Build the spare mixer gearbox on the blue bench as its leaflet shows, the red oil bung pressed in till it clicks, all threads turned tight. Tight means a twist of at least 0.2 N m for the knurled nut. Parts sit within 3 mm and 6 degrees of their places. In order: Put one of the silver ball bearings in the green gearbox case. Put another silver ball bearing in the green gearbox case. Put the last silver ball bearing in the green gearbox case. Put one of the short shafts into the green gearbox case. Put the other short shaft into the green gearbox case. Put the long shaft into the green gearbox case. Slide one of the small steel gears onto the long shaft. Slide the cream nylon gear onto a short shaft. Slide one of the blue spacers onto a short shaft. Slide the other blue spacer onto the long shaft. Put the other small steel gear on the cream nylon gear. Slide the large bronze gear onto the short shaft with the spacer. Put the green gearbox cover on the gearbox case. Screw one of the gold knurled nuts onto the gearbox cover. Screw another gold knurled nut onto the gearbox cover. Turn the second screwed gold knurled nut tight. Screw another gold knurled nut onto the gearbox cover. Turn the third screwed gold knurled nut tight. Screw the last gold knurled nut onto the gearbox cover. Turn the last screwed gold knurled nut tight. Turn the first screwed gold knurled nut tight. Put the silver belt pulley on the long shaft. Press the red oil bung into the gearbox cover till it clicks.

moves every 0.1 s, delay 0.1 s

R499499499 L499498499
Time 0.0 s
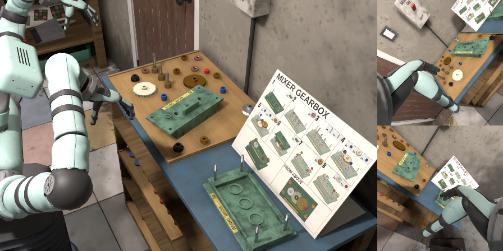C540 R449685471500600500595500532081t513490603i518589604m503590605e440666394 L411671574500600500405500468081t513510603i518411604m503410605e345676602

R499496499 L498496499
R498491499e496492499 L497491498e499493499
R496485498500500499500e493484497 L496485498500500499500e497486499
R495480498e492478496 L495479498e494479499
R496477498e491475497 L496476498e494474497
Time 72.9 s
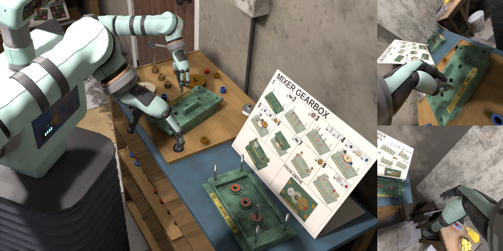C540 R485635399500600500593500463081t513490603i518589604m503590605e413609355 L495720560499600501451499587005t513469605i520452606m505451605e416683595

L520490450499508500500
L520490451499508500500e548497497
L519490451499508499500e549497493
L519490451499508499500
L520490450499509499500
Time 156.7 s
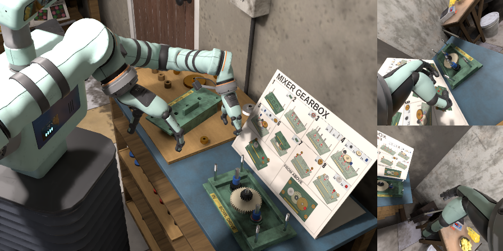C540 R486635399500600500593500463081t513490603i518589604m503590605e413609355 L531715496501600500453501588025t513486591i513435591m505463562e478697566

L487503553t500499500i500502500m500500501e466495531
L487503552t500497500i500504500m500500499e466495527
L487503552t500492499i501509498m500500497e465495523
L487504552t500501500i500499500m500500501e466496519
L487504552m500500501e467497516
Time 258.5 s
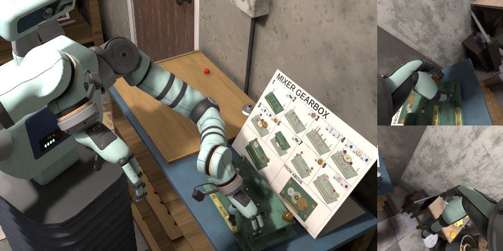C540 R472635372500600500580500440081t513490603i518589604m503590605e390609349 L535729417500600500416500554038t513486604i520435605m507435605e512703502

L504500514m498505499
L507500513
L508500512m499498501
L509501511m499496502
L510501510i499497501m499496502
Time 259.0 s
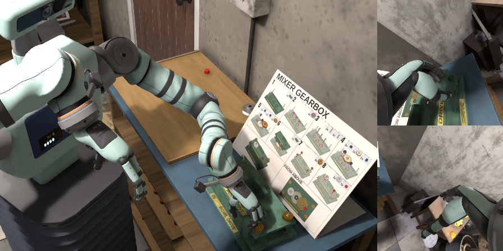C540 R472635373500600500580500440081t513490603i518589604m503590605e391609349 L537728423500600500416500554033t513486604i521439604m505441604e512703507

L512501507m500496501
L514501503i499492501m501497500
L513501498i499490501
L510501493i500487501
L506500489i501486501m500499500
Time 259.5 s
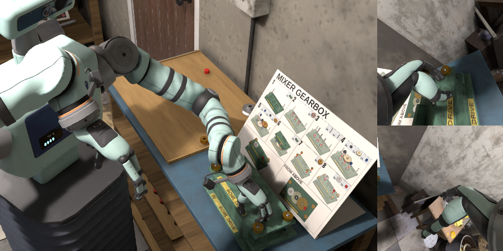C540 R472635373500600500580500441081t513490603i518589604m503590605e391609349 L542729425500600500415500553034t513486604i518441604m505436605e513702510

L501499487i501489501
L495498487
L493497490i502500500
L495497495i501505500
Li501506500
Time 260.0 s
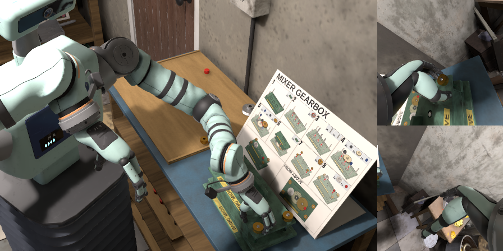C540 R472635372500600500580500440081t513490603i518589604m503590605e391609349 L543729418500600500415500553042t513486604i520429606m505433605e513702504

Li500505500m501503500
hold
L498499500i499504499
L496499496i499505499m500504499
L493499493
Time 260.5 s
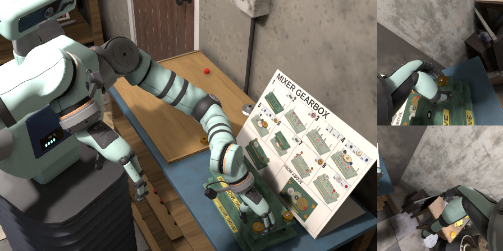C540 R472635373500600500580500440081t513490603i518589604m503590605e391609349 L542729418500600500415500553040t513486604i520433605m505434606e513702503

L490498493i500504500
L488498495i500501500m501506499
L487498498i500499500m501508499
L487499503i500498500
L489499507m499510498e500500506
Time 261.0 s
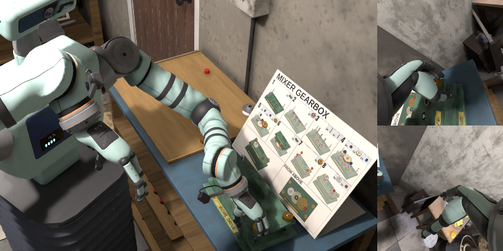C540 R472635372500600500580500440081t513490603i518589604m503590605e390609350 L538729415500600500415500553039t513486604i520437605m507431606e512703500

L493499511
L498499513m498507498
L501499514
L505500514
L507501512m499498501
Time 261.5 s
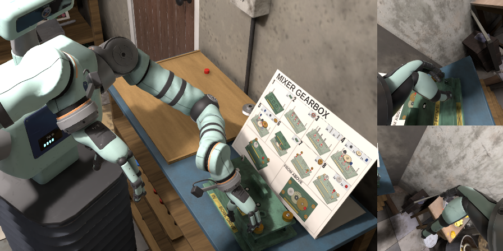C540 R472635373500600500580500440081t513490603i518589604m503590605e390609349 L535729420501600500416501554034t513486604i520436605m506442603e512703505

L508501511m499496502
L509501511m499494502
L510501509i500496501m499495502
L512501507i500493501m500496501
L514501503i500491501m501498500
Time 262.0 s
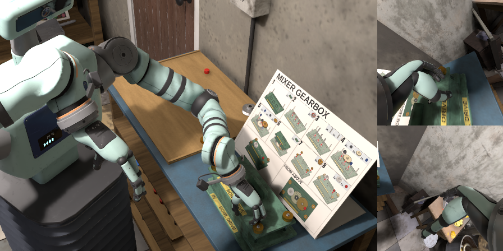C540 R472635373500600500580500440081t513490603i518589604m503590605e391609349 L538729424500600500416501554033t513486604i520442604m504437605e512702510

L513501498i500488501
L509501493i501486502
L506500489i501486501
L506499492i502491500
L506498496i502496500
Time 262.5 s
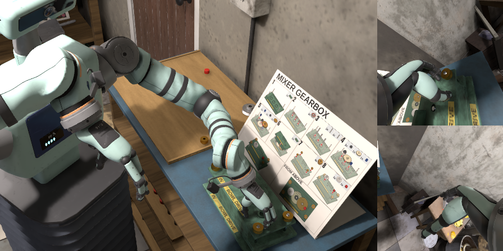C540 R473635373500600500580500440081t513490603i518589604m503590605e391609349 L544730422500600500415500553040t513486604i519430606m505436605e513701507

L502498490i501504500
L496499483i500507500
L496499488
hold
L499499500
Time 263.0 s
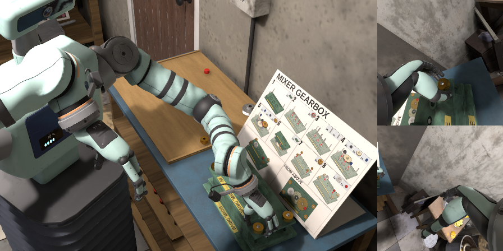C540 R472635373500600500580500440081t513490603i518589604m503590605e391609349 L545730417500600500415500553038t513486604i520435605m505436605e514701502

hold
Lt500498500i500503500m500503500
Lt500496500i500505500m500505500
Li500505500m500505500
Lt500496500i500506500m500505500
Lt500496500i500506500m500505500
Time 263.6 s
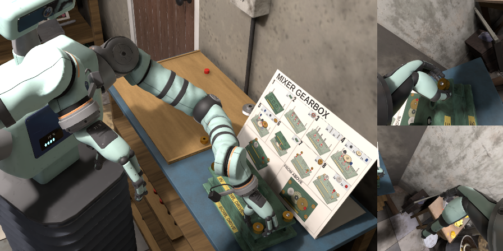C540 R472635373500600500580500440081t513490603i518589604m503590605e391609349 L545730417500600500415500553031t513483604i520439605m505440605e513701502

Li500506500m500505500
Lt500496500i500506500m500505500
Lt500496500i500501500m500501500
Lt500492498i499505498m500504498
Lt501484495i498509496m500508496
L499498501500502500500t502477492i498513496m499512495
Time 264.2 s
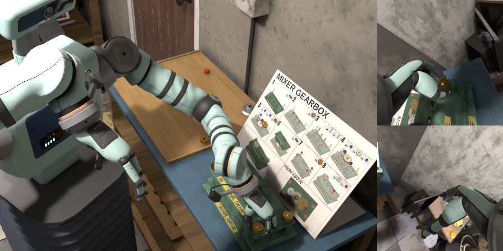C540 R472635373500600500580500440081t513490603i518589604m503590605e391609349 L545730416500600500415500553022t513479605i521445606m505445605e513701502

L499498500500515500500
L499498500500528500500t502478492i498513496
L499498501500533500500t502484495i498510497m500507497
L499498501499534500500t502483495
L498498500499534501500t502481494i498512496m500509497
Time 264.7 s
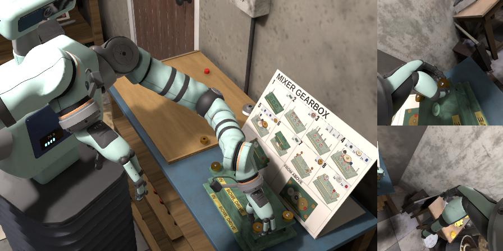C540 R472635373500600500580500440081t513490603i518589604m503590605e391609349 L545730417500600501439500579019t513478604i521446605m504446605e516698507

L498498501500534500500t502478493i498513496m500510496
L498498501500534500500t502477492
L498498501500534500500
L498498500500534500500
L498498500500534500500
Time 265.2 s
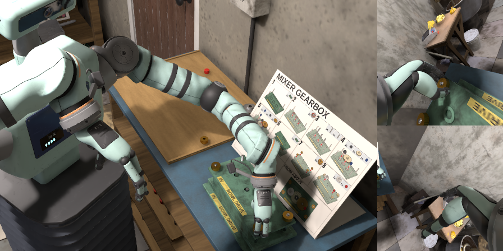C540 R472635373500600500580500440081t513490603i518589604m503590605e390609349 L545730417500600500499500600019t513477604i520446606m505446605e518693507

L498498501500534500500t502481494i498512496m500509497
L498498501500534500500t501479493i498513496m500509496
L497498501500534499500t500478492i498514495m500509496
L497498502501535499500
L497498502501535499500t497478492
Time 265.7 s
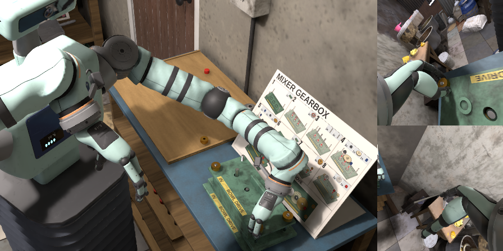C540 R472635372500600500580500440081t513490603i518589604m503590605e390609349 L545730416500600499560501580018t517478604i520445606m504448604e519688493

L497498502501534499500
L498498502501533499500t493479492
L498498502501531499500
L497498504501522499500
Lt489480493i497516495m502505498
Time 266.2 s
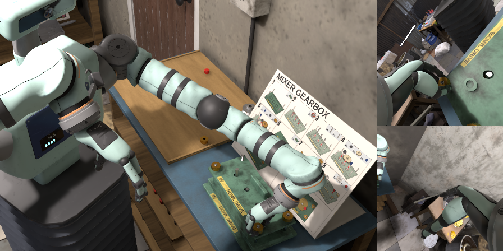C540 R472635373500600500580500440081t513490603i518589604m503590605e390609350 L545730416499600499595501530016t521476603i521445606m503450604e515677469

L497497505
Lt487479492
hold
Lt491481493i499514495
Lt495492498i500506499m500504499
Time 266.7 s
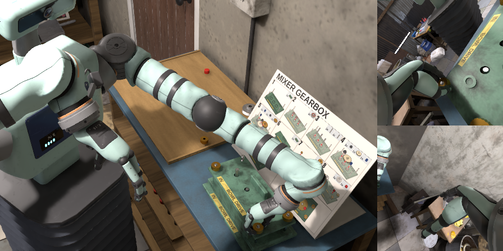C540 R472635373500600500580500440081t513490603i518589604m503590605e390609350 L545730416499600499597501523017t519476604i520446606m505447605e514674465

L498497502t502500500i500499500m499501500
Lt502501500i499498500m499500500
Lt501501500i499497500m500499500
Lt500502500i500497500m500498500
Lt500504500i500496500m500497499
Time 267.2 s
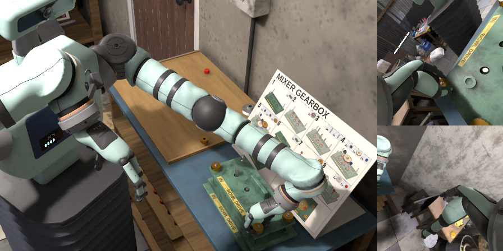C540 R472635372500600500580500440081t513490603i518589604m503590605e390609349 L545730416500600500597500523021t521478604i520443606m504446606e514674465

L498491505t496508500i500492499m500490499
L498481509t494506500m501490499
L498479521500498500500t494504500m501493500
L497483536500497501500t496502500i500499500
L496488548500497501500
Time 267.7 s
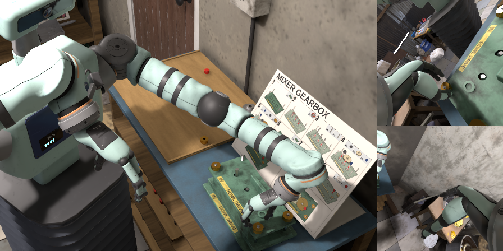C540 R472635372500600500580500441081t513490603i518589604m503590605e390609349 L545724420501600500597499524037t516485604i520435605m505435605e518678476

L496491554500497501500t498501500
L495494555500496501500
L493497554500496501500
L491499554500497502500
L489500553500497502500
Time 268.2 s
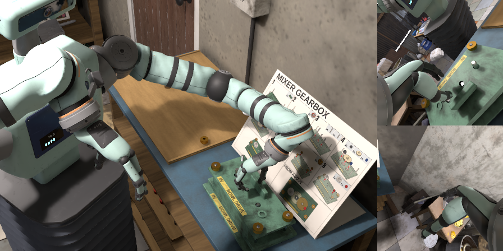C540 R472635373500600500580500440081t513490603i518589604m503590605e390609349 L542720448502600500595499530039t513486604i520435605m505435605e522683510

L485501553501496501500e487502551
L483502552501496501500
L481504551500497501500
L478505550500497501500
L476506549501496501500
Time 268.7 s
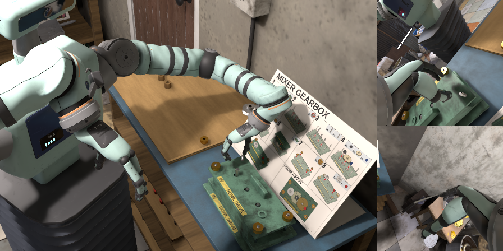C540 R472635373500600500580500441081t513490603i518589604m503590605e391609349 L534721477501600499593499536039t513486604i520435605m505435605e513683540

L475507548501496501500e469494543
L475509548501497501500e467494539
L475510547501497501500e465491537
L475512545500496501500e463492533
L476516542500497501500
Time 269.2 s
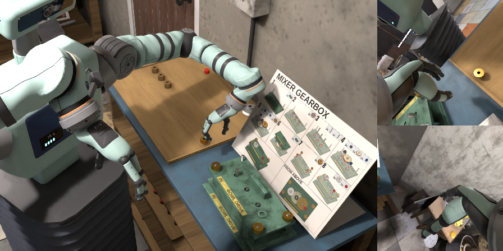C540 R472635373500600500580500441081t513490603i518589604m503590605e391609349 L521726503501600500590499543039t513486604i520435605m505435605e495679564

L482518533501497501500
L489518521
L494512511501499500500
hold
hold
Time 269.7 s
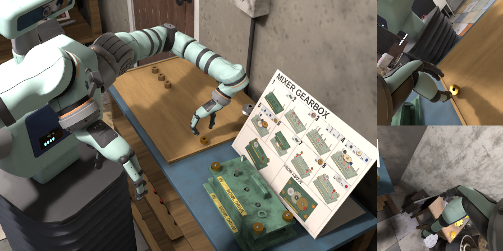C540 R472635373500600500580500440081t513490603i518589604m503590605e391609349 L513735518500600500588500547039t513486604i520435605m505435605e481681573

L498499500
Lt500502500i500498500m500499500
L500506500t500503500i500497500m500498500
L502517499
L501522499
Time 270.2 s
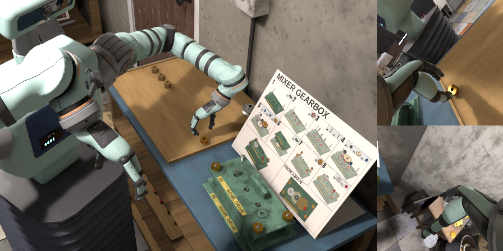C540 R472635373500600500580500440081t513490603i518589604m503590605e391609349 L513737519500600500588500547041t513488604i520434605m505434605e480682572

L500520500
L499514500
L499508500
hold
L498499500
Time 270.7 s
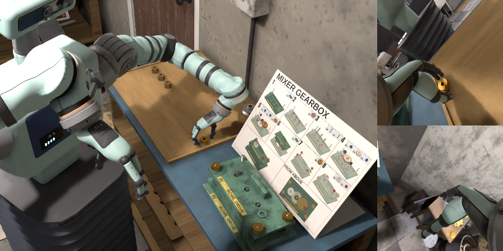C540 R472635373500600500580500440081t513490603i518589604m503590605e391609349 L513747518500600500588500547044t513489604i520433605m505433605e480689570

hold
hold
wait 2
L499499499
hold
hold
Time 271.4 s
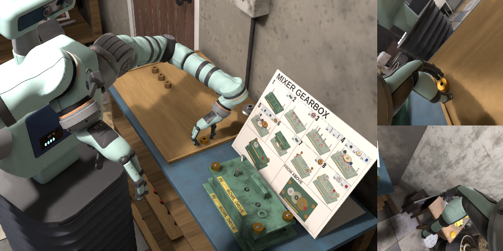C540 R472635373500600500580500440081t513490603i518589604m503590605e391609349 L513747518500600500588500547044t513489604i520433605m505433605e480690570

Lt500498500i500501500
L499497500t500494500i500505500m500504500
hold
Lt500495500i500505500m500504500
Lt500496500i500505500m500504500
Lt500497500i500505500m500504500
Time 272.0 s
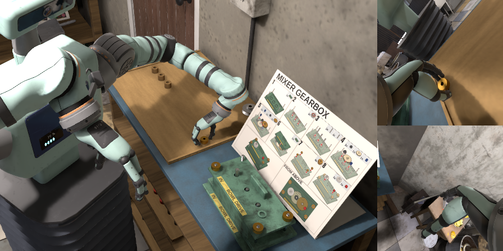C540 R472635373500600500580500440081t513490603i518589604m503590605e391609349 L513747518500600500588500547034t513484604i520437605m505437605e480689570

Lt500497500i500505500m500504500
Lt500497500i500505500m500504500
Lt500497500i500505500m500504500
Lt500496500i500505500m500504500
Lt500501500i500499500m500504500
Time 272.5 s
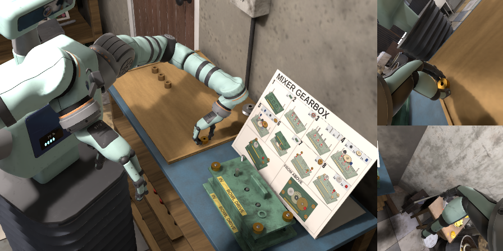C540 R472635373500600500580500440081t513490603i518589604m503590605e391609349 L513747518500600500588500547024t513480604i520444605m505443605e480689570

L498497499i500499500m500504500
L499491499500498500500t500496499i500503499m500501500
L500484499500495500500t501489498i499506499m500501499e499493504
L500480498500490500500e497493505
L502479495500485500500i499505499m500503499
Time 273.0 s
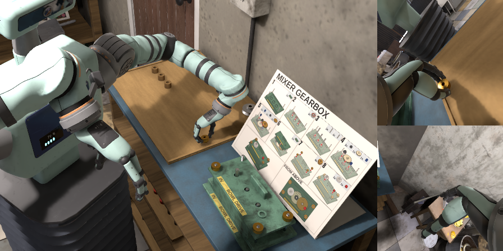C540 R472635373500600500580500440081t513490603i518589604m503590605e391609349 L514744518500600500587500550021t513479604i520446605m505445605e480688571

L504480492500483500500t500491498i499506498m500504498
L506481490500482500500t501489497i499507498m500505498
L507483489499482500500t501488497i499508498m500505498
L507484488499483500500t501487497m500505498
L508485487500483500500
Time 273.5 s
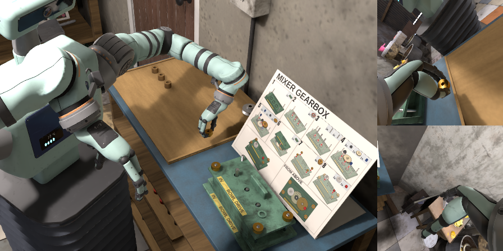C540 R472635373500600500580500440081t513490603i518589604m503590605e391609349 L517734514500600500566500575020t513478604i520446605m505445605e478684573

L509485486500482500500
L508486486500482500500
L508487486499483500500
L509487486499483499500e501504498
L509487485500482499500
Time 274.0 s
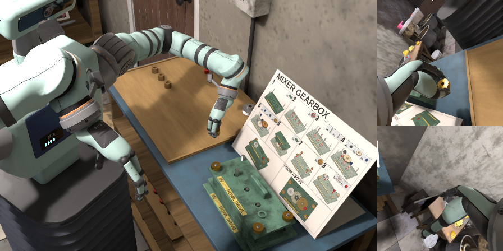C540 R472635373500600500580500440081t513490603i518589604m503590605e391609349 L522727506499600500538500593020t512478604i520446606m505445605e479683573

L509488485500482500500
L509488485499483500500
L509488485499483499500
L510488485500482499500
L510489485500482500500
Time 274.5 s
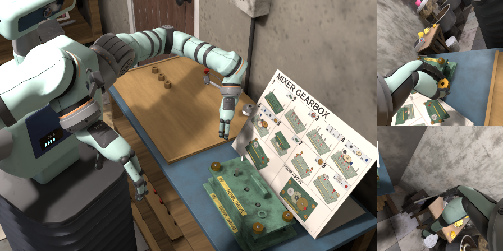C540 R472635373500600500580500440081t513490603i518589604m503590605e391609349 L528721498500600500505500600020t512478604i520446606m505445605e481682572

L509489485500483500500
L509489484500483499500
L510490484499482499500e510495495
L510491484499482499500e511495494
L510491484500483499500e514492493
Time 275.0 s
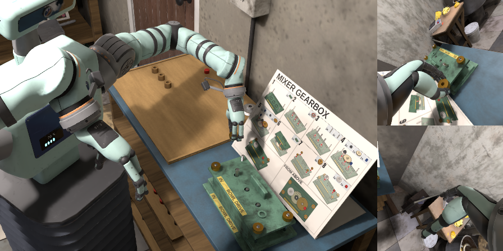C540 R472635373500600500580500440081t513490603i518589604m503590605e391609349 L535716489500600500471500596020t512478604i520446606m505445605e487678570

L510494484500483500500e515492492
L509498485500483500500e515495490
L507504488500486500500t502487496
L503510493500490499500
L500508497500495499500
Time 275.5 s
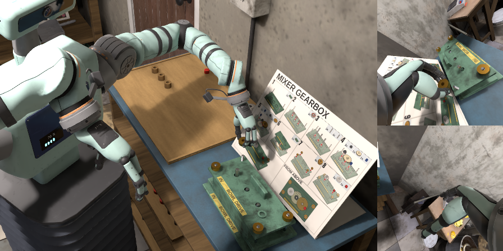C540 R472635373500600500580500440081t513490603i518589604m503590605e391609349 L541715481499600500443499582020t512478604i520446606m505445605e495675566

hold
hold
hold
L498491501500502500500
L497485503500505500500
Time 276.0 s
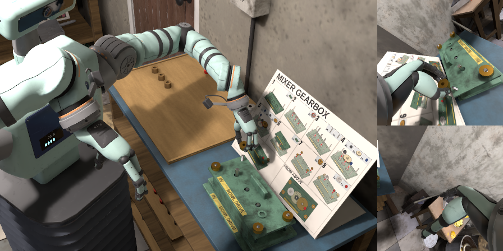C540 R472635373500600500580500440081t513490603i518589604m503590605e391609349 L541717480500600500439500579020t513478604i520446606m505445605e495676565

L493488508500510500500
L490494513500515500500
L489498514499518500500
L489500514500518500500
L489502514501518500500
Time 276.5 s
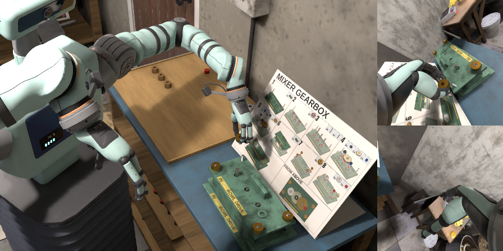C540 R472635373500600500580500440081t513490603i518589604m503590605e391609349 L538714485500600499458500591020t513478604i520446606m505445605e491674569

L489502514500518500500
L489502514500518500500
L488502514501518500500
L488502514501518500500
L489503514500518500500
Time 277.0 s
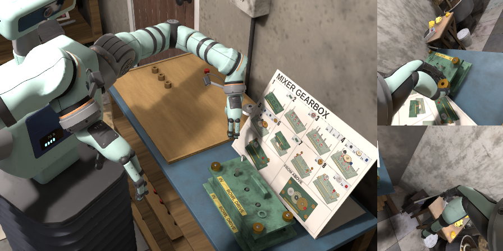C540 R472635373500600500580500440081t513490603i518589604m503590605e391609349 L532715493501600500491500600020t513478604i520446606m505445605e485677572

L489503514500518501500
L489503514501518501500
L489503513501518500500
L489504513501518500500
L488504513501518500500
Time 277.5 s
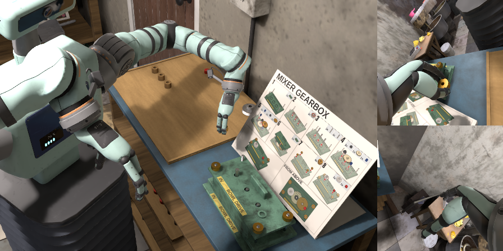C540 R472635373500600500580500440081t513490603i518589604m503590605e391609349 L526718501500600499526501597020t513478604i520446606m505445605e483678573

L488504514501518500500
L489504514500518500500
L490504513500518500500
L490505512501518500500
L489506512501518501500e502500499
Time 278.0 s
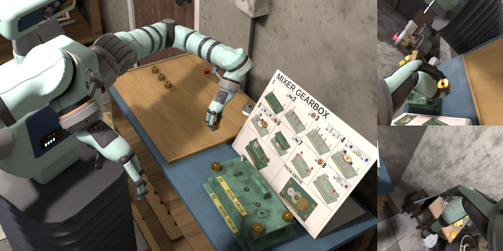C540 R472635373500600500580500440081t513490603i518589604m503590605e391609349 L521721508501600499557500582020t513478604i520446606m505445605e482677573

L489507512501518501500
L490508512500517500500
L491509511500517500500
L491510510501518500500
L493511508501518500500
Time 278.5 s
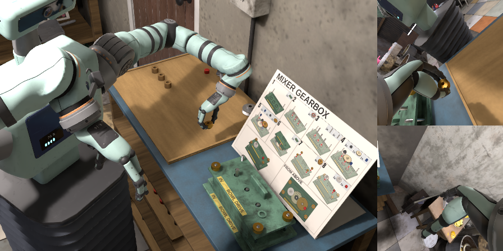C540 R472635373500600500580500440081t513490603i518589604m503590605e391609349 L516727515500600499582501558020t513478604i520446606m505445605e482677573

L494513506500517500500t502488497
L496514504500514499500
L497514502500511499500
L498508501
L498501500
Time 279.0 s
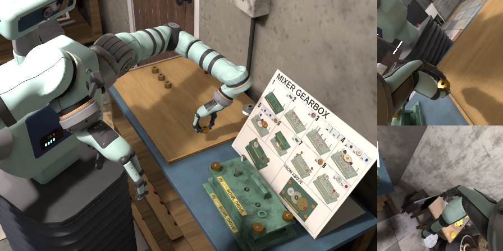C540 R472635373500600500580500440081t513490603i518589604m503590605e391609349 L514735518500600500595500532020t513478604i520446606m505445605e485680571

hold
hold
L499509500
L499518501
L499516501
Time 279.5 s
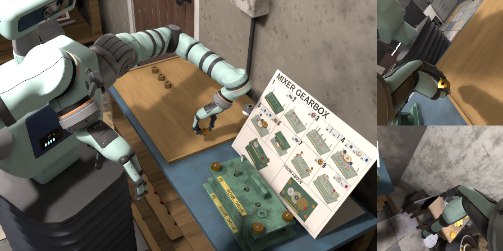C540 R472635373500600500580500440081t513490603i518589604m503590605e391609349 L513738518500600500595500531020t513478604i520446606m505445605e484682570

L499511500e497513496
L499508500
L498505499
L498503500
L499503500
